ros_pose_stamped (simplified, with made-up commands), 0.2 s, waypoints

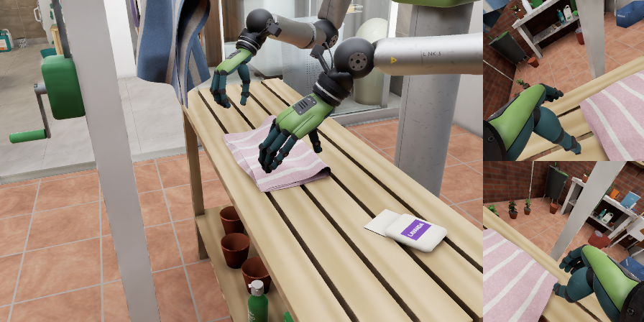R 536 -217 822, 10 21 -97, 99 -12 7, 32, tips 15 23 124, 21 70 125, 4 70 125, -12 70 121, -27 72 109. L 623 105 817, -9 -18 -98, -96 28 3, 96, tips 15 13 123, 21 -104 125, 4 -106 125, -12 -107 121, -28 -104 102. Camera 1156 713 1217, -50 -74 -45, -81 58 -5
right_pose: {position: {x: 0.5357, y: -0.2168, z: 0.8223}, orientation: {x: -0.741, y: -0.661, z: -0.108, w: 0.049}}
right_gripper: {position: 0.0318}
right_thumb: {thumb_x: 0.0152, thumb_y: 0.0232, thumb_z: 0.1242}
right_index: {index_x: 0.0208, index_y: 0.0699, index_z: 0.1254}
right_middle: {middle_x: 0.0038, middle_y: 0.0701, middle_z: 0.1253}
right_ring: {ring_x: -0.0123, ring_y: 0.0704, ring_z: 0.1214}
right_little: {little_x: -0.0271, little_y: 0.0722, little_z: 0.1090}
left_pose: {position: {x: 0.6227, y: 0.1052, z: 0.8170}, orientation: {x: 0.597, y: -0.796, z: 0.045, w: 0.088}}
left_gripper: {position: 0.0960}
left_thumb: {thumb_x: 0.0149, thumb_y: 0.0126, thumb_z: 0.1229}
left_index: {index_x: 0.0209, index_y: -0.1041, index_z: 0.1248}
left_middle: {middle_x: 0.0037, middle_y: -0.1065, middle_z: 0.1253}
left_ring: {ring_x: -0.0122, ring_y: -0.1067, ring_z: 0.1214}
left_little: {little_x: -0.0281, little_y: -0.1041, little_z: 0.1024}

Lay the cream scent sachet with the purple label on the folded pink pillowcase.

right_pose: {position: {x: 0.4873, y: -0.2292, z: 0.8396}, orientation: {x: -0.729, y: -0.678, z: -0.090, w: -0.001}}
right_gripper: {position: 0.0326}
right_thumb: {thumb_x: 0.0153, thumb_y: 0.0224, thumb_z: 0.1241}
right_index: {index_x: 0.0207, index_y: 0.0704, index_z: 0.1256}
right_middle: {middle_x: 0.0037, middle_y: 0.0702, middle_z: 0.1252}
right_ring: {ring_x: -0.0123, ring_y: 0.0705, ring_z: 0.1214}
right_little: {little_x: -0.0270, little_y: 0.0722, little_z: 0.1089}
left_pose: {position: {x: 0.5905, y: 0.1868, z: 0.8212}, orientation: {x: 0.657, y: -0.751, z: 0.032, w: 0.057}}
left_thumb: {thumb_x: 0.0151, thumb_y: 0.0133, thumb_z: 0.1226}
left_index: {index_x: 0.0210, index_y: -0.1061, index_z: 0.1244}
left_middle: {middle_x: 0.0043, middle_y: -0.1058, middle_z: 0.1253}
left_little: {little_x: -0.0282, little_y: -0.1044, little_z: 0.1021}
